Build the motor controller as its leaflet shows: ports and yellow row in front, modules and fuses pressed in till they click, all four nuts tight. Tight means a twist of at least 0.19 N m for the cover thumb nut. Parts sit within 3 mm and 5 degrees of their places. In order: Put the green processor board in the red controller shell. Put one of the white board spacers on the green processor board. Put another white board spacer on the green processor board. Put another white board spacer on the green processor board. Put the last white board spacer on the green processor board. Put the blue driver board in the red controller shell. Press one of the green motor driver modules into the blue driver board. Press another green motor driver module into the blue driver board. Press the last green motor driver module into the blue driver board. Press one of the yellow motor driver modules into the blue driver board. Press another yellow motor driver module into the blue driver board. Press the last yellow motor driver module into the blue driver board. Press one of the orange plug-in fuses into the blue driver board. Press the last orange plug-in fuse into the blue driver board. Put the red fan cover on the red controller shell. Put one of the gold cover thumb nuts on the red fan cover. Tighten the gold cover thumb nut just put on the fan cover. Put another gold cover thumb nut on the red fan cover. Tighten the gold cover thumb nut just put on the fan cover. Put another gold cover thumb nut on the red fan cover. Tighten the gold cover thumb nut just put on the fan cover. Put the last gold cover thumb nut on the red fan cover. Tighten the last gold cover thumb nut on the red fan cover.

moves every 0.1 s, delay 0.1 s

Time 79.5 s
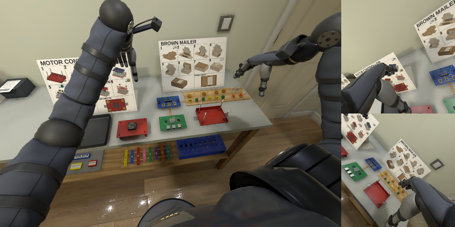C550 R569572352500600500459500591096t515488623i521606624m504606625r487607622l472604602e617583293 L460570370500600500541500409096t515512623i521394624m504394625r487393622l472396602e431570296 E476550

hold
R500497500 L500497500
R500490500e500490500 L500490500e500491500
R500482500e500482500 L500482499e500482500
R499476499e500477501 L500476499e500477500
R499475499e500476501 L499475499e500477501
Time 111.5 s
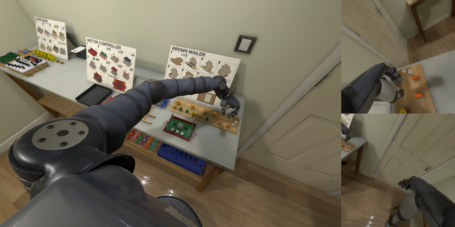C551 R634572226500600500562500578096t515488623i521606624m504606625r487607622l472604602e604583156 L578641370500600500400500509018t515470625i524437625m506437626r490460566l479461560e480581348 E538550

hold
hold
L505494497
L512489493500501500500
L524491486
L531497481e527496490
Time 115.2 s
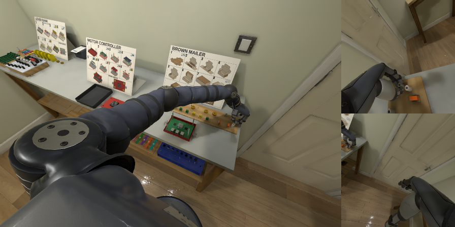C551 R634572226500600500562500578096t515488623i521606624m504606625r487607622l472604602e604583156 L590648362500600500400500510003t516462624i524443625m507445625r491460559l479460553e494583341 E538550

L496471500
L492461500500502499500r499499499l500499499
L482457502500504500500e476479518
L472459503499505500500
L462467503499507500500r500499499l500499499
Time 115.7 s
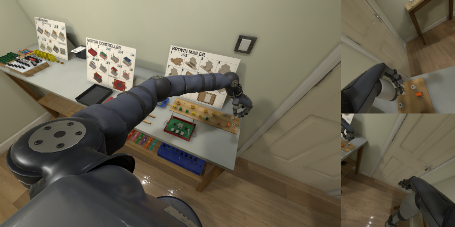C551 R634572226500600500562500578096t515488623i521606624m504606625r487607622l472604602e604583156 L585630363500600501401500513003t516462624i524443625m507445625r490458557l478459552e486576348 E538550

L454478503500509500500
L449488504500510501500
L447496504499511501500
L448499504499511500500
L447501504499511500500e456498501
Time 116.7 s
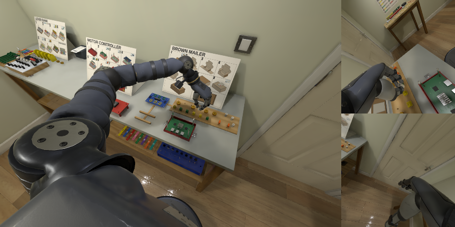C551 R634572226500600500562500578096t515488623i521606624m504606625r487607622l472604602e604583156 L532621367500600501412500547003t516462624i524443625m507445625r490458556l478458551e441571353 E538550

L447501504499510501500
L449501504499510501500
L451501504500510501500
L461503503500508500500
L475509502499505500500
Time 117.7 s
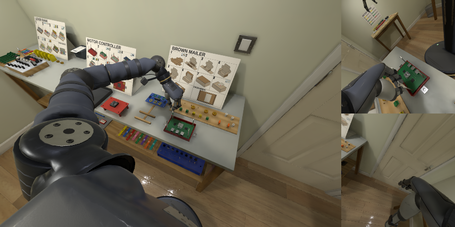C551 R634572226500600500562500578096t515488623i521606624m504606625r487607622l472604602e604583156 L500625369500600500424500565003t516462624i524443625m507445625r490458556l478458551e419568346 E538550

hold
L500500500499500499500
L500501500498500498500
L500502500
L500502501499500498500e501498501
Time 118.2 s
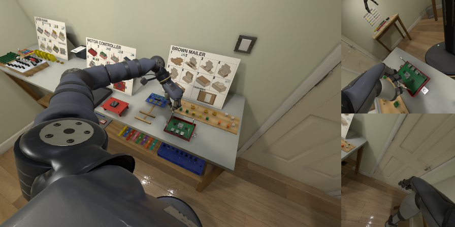C551 R634572226500600500562500578096t515488623i521606624m504606625r487607622l472604602e604583156 L501625369502600499424502565003t516462624i524443625m507445625r490458556l478458551e419569346 E538550

L500502501498500498500
L500502501498499498500
L500505499
L500508500499500499500
L499510500
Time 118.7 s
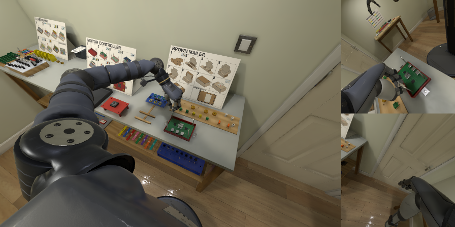C551 R634572226500600500562500578096t515488623i521606624m504606625r487607622l472604602e604583156 L501627369504600496424506564003t516462624i524443625m507445625r490458556l478458551e419569346 E538550

L500511500
L500509500
L500506500
L500503500
L500503500
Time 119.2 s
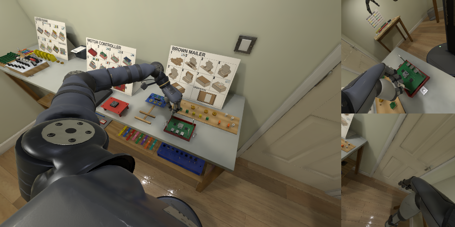C551 R634572226500600500562500578096t515488623i521606624m504606625r487607622l472604602e604583156 L501631369505600495424507565003t516462624i524443625m507445625r490458556l478458551e420571346 E538550

hold
hold
hold
L500510500
L500521500
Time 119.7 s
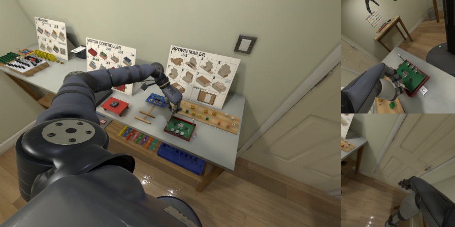C551 R634572226500600500562500578096t515488623i521606624m504606625r487607622l472604602e604583156 L501632370505600496424507565003t516462624i524443625m507445625r490458556l478458551e420571346 E538550

L500527499
L500526500
L500520500
L500514500
L500507500
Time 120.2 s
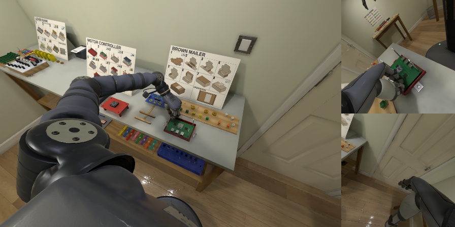C551 R634572226500600500562500578096t515488623i521606624m504606625r487607622l472604602e604583156 L501645369505600495424507565003t516462624i524443625m507445625r490458556l478458551e422576345 E538550

Li499505499m499506497r500499500
hold
hold
Lt500495499i499503499m500503499
Lt500501500i500500499m501500500r500501500
Lt500502500i500498500m500498500
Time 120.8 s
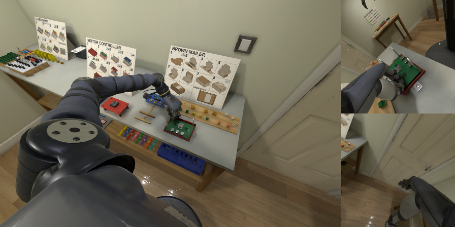C551 R634572226500600500562500578096t515488623i521606624m504606625r487607622l472604602e604583156 L501646369505600496424507565003t516463624i524443626m506445625r490457556l478458551e423577345 E538550

Lt500502500i500497500m500497500
L500500500t500503500i500496500m500496500
Lt500505500i500495500m500493500r500501502l500501501
Lt500503500m500493500l501503503
Lt500502500i499498500r500501506l500501504
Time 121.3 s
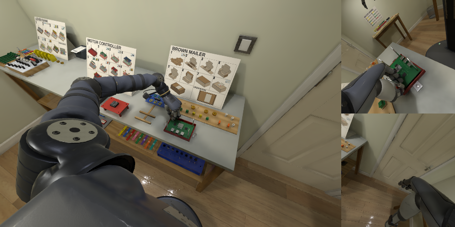C551 R634572226500600500562500578096t515488623i521606624m504606625r487607622l472604602e604583156 L501646369505600496424507565012t515467624i524439626m506441625r490458556l478458551e423577345 E538550

Lm500499500l500501503
Ll500499504
Lr500500502l501501504
Lr500500502l501501504
L500499500
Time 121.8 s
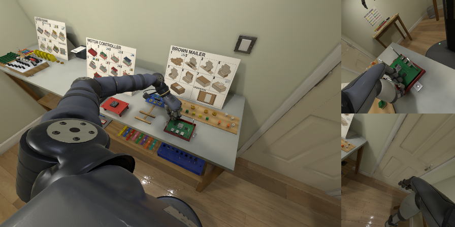C551 R634572226500600500562500578096t515488623i521606624m504606625r487607622l472604602e604583156 L501646369505600496424507565017t515469624i523437626m506437625r490459562l478460557e423577345 E538550

Lr500500502
L500493500r500500502
L500483500
L500469500e493485501
L500456500e492481502
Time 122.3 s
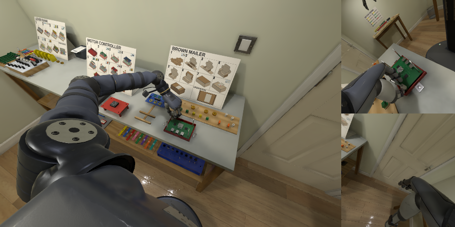C551 R634572226500600500562500578096t515488623i521606624m504606625r487607622l472604602e604583156 L501641369505600496424507565017t515469624i523437626m506437625r490459566l479461559e422575345 E538550

L500449500e492481501
L502447500e494483501
L514457501500496500500
L534477503500490500500
L550493504500486501500
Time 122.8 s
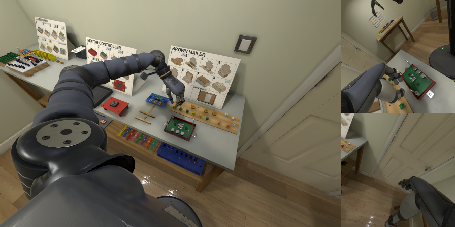C551 R634572226500600500562500578096t515488623i521606624m504606625r487607622l472604602e604583156 L505617370505600496421506561017t515469624i523437626m506437625r490459566l479461559e419566347 E538550

L556499505500485501500
L556500505501485501500
L555500505501484501500
L554500505501484501500
L554501505501484501500e541499508
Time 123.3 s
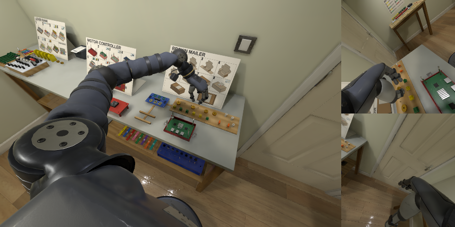C551 R634572226500600500562500578096t515488623i521606624m504606625r487607622l472604602e604583156 L534616373503600498407504537017t515469624i523437626m506437625r490459566l479461559e437570353 E538550

L555501505501485501500e543497506
L556500505501485501500e545497503
L555500505502484501500e548497501
L555500505502484501500e548497497
L553504505501485501500e549496494
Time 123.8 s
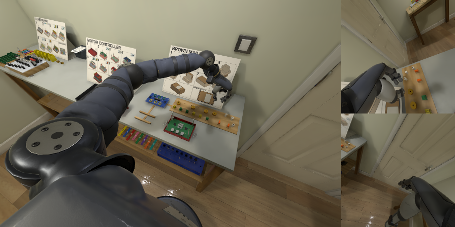C551 R634572226500600500562500578096t515488623i521606624m504606625r487607622l472604602e604583156 L563616375501600499400501510017t515469624i523437626m506437625r490459566l479461559e461569355 E538550

L549510505501486500500
L536522504501489500500
L517538502
L503545501
L498541501
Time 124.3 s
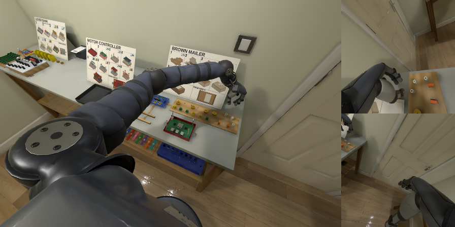C551 R634572226500600500562500578096t515488623i521606624m504606625r487607622l472604602e604583156 L581627377500600499400500492017t515469624i523437626m506437625r490459566l479461559e482571351 E538550

L499531501
L500525500
L500517500
L499508500
L499502500
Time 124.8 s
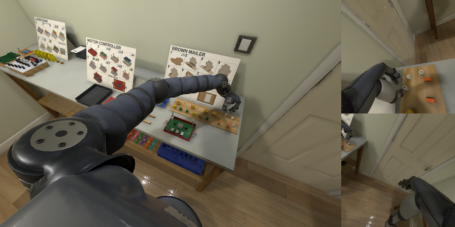C551 R634572226500600500562500578096t515488623i521606624m504606625r487607622l472604602e604583156 L581641377500600500400500492017t515469624i523437626m506437625r490459566l479461559e484579347 E538550

hold
hold
L500508499
L500515499
L500517499
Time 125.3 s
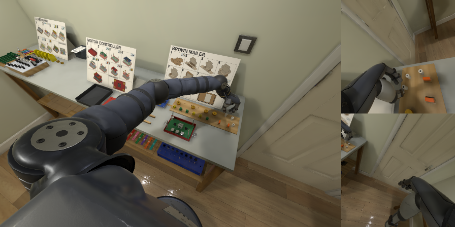C551 R634572226500600500562500578096t515488623i521606624m504606625r487607622l472604602e604583156 L581643377500600500400500492017t515469624i523437626m506437625r490459566l479461559e484580347 E538550

L500514500
L499509500
hold
hold
Lt500496500i500505500m500503500
Li500506500m500504500
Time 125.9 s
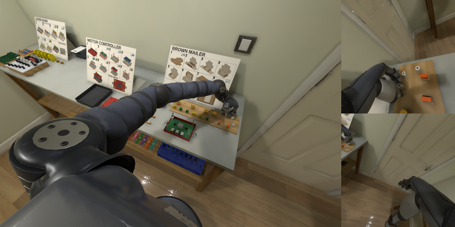C551 R634572226500600500562500578096t515488623i521606624m504606625r487607622l472604602e604583156 L581648377500600500400500492017t515469624i523437626m506437625r490459566l479461559e486583345 E538550

Lt500496500i500506500m500504500
Lt499496500i500506499m500504500
Lt499496500i500506499m500504500
Lt499500500i500506500m500505500
Lt501497499i500501500m500501500
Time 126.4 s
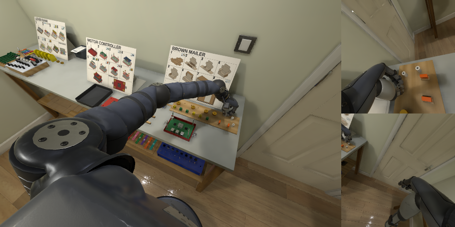C551 R634572226500600500562500578096t515488623i521606624m504606625r487607622l472604602e604583156 L581648377500600500400500492006t515464625i524445625m506442625r490459566l479461559e486583345 E538550

Lt501492498i499501499m500502499r500500499l500500499
Lt502487496i499502498m500502498r500500497l500500497
Lt501487496i499504498m499504498l501500497
Li499507497m499506497r500500497
L500498500r500500497l501499497
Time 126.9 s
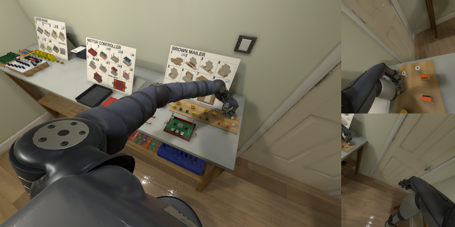C551 R634572226500600500562500578096t515488623i521606624m504606625r487607622l472604602e604583156 L581648377500600500400500492003t515462624i524444626m506442625r490459563l479461557e486583345 E538550

L500488500m500507497e497491505
L498475500500501500500i498505499r500500497e492485509
L493461498500503500500r499500497l500500498e485480513
L486453495500506500500
L474455490500511499500r500499497l500500498
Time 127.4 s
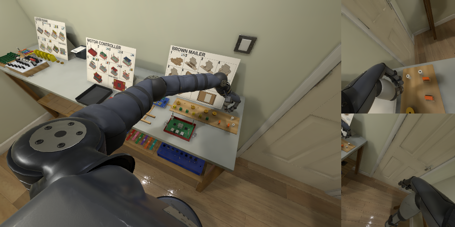C551 R634572226500600500562500578096t515488623i521606624m504606625r487607622l472604602e604583156 L579636376500600500400500495002t515462624i524446625m506443625r490459559l479460553e482577349 E538550

L463464486499515499500
L457477485499518499500
L454488483499519498500i499505498r499499499l500499499
L453496482499520498500
L453499483499520499500e460501499
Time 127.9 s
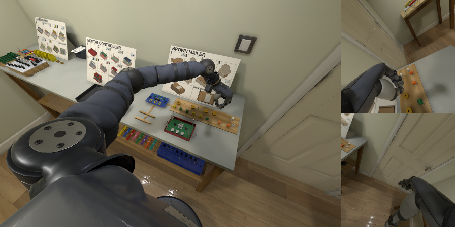C551 R634572226500600500562500578096t515488623i521606624m504606625r487607622l472604602e604583156 L558622368503600500403503524002t515462624i524447625m506443625r490458556l479460551e461573354 E538550

L454501483499520499500e463499498
L454502482498520499500
L455501483498520499500
L458501485498518499500
L469506489499513499500
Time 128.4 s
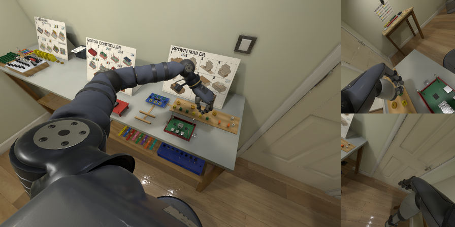C551 R634572226500600500562500578096t515488623i521606624m504606625r487607622l472604602e604583156 L535622359505600498418506556002t515462624i524447625m506443625r490458556l478459551e441573353 E538550

L482511493499508500500
L492509497499504500500
L498504499
hold
hold
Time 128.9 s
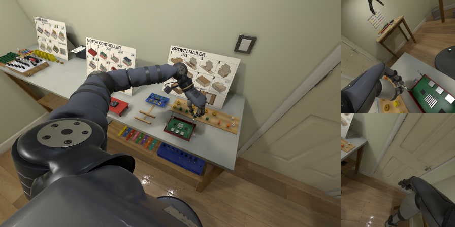C551 R634572226500600500562500578096t515488623i521606624m504606625r487607622l472604602e604583156 L528625357506600496424507565002t515462624i524447625m506443625r490458556l478459551e434574351 E538550

L499502499499500500500
L498505499
L499509499
L499510500
L500510500
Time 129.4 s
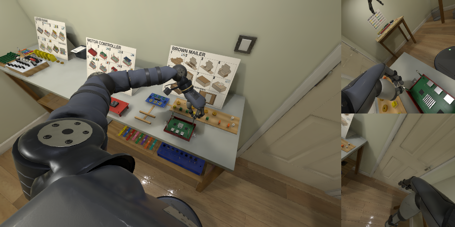C551 R634572226500600500562500578096t515488623i521606624m504606625r487607622l472604602e604583156 L527628356506600495424508565002t515462624i524447625m506443625r490458556l478459551e434575350 E538550

L500510500
L500508500
L500505500
L500503500
L500503500
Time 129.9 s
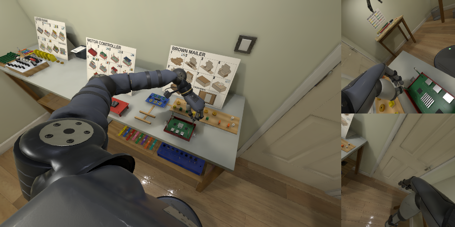C551 R634572226500600500562500578096t515488623i521606624m504606625r487607622l472604602e604583156 L527632356506600495424508564002t515462624i524447625m506443625r490458556l478459551e435577350 E538550

hold
hold
hold
L500510499
L500520499e503505499
L500526500e504508498
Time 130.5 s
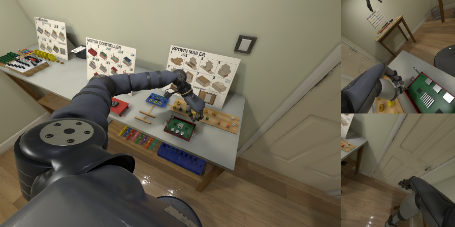C551 R634572226500600500562500578096t515488623i521606624m504606625r487607622l472604602e604583156 L527634356506600495424508564002t515462624i524447625m506443625r490458556l478459551e435578350 E538550

L500526501t500491497m500508496r500499499l500499500e505509498
L500521500
L500514499
L499507500
hold
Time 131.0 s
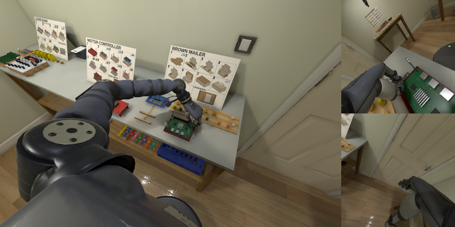C551 R634572226500600500562500578096t515488623i521606624m504606625r487607622l472604602e604583156 L527645356506600495424508564002t515462624i524447625m506443625r490457556l478458551e437582349 E538550

hold
L500500500t500495498i499502499m500503498
Lt501500500i500500501m500501500
Lt500501500i500498500m500498500
Lt500503500i500497500m500497500
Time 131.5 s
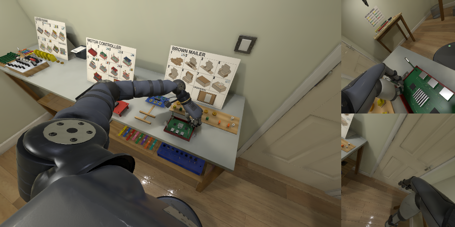C551 R634572226500600500562500578096t515488623i521606624m504606625r487607622l472604602e604583156 L527646356506600495424508564004t515463624i524446626m506442625r490457556l478458551e437582349 E538550

Lt500504500i500496500m500496500
Lt500505500i500492500m500495500r500501502l500501501
Lr501503503l500500503
Lm500499500r500502506l500501503
Lr500501504l501502506
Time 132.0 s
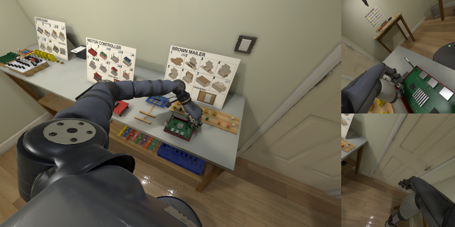C551 R634572226500600500562500578096t515488623i521606624m504606625r487607622l472604602e604583156 L527646356506600495424508564016t515468624i524438625m506436625r490459558l478459553e437582349 E538550

Lt500501500r500500503
Lr500500502l500500503
Lr500500502l500500502
L500499500r500500502
Lr500500502l501501502
L500493500r500500502
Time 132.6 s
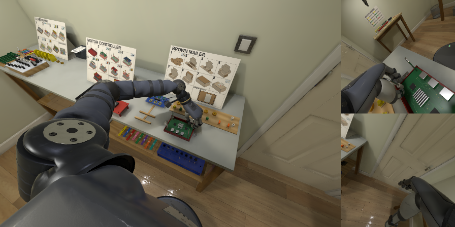C551 R634572226500600500562500578096t515488623i521606624m504606625r487607622l472604602e604583156 L527646356506600495424508564017t515469624i524437625m506437625r490460564l478461559e437582349 E538550

L500482500r500500502
L500467500
L500455500
L507453500499496500500
L519460501500487501500e503483506
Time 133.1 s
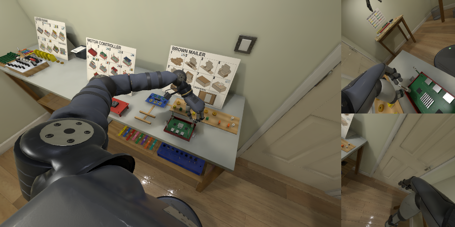C551 R634572226500600500562500578096t515488623i521606624m504606625r487607622l472604602e604583156 L527630356506600495424508564017t515469624i524437625m506437625r490460566l479461560e435577350 E538550

L531474501500477502500
L540488501501470502500
L545498500501467501500
L547500501501466501500
L547500501500466501500
